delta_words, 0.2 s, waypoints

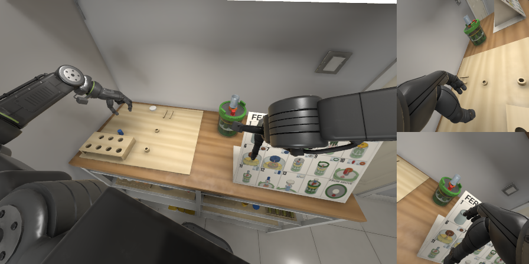R 171 317 229, 0 100 0, 41 0 91, 81, tips 13 -10 103, 18 89 104, 3 90 105, -11 90 102, -24 88 86. L -341 393 464, 1 100 0, -83 1 -55, 42, tips 13 -12 104, 20 -66 105, 5 -66 105, -8 -34 55, -18 -33 50. Base. Head 24 49. Camera 1423, 0 76 65, 100 0 0

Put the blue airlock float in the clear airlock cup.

R right 0 L left 57 down 49 near 5 tipnear 1 ccw 2 open 1t500500500i500499500m500499500r500500501l500500500 B500500500 E502500
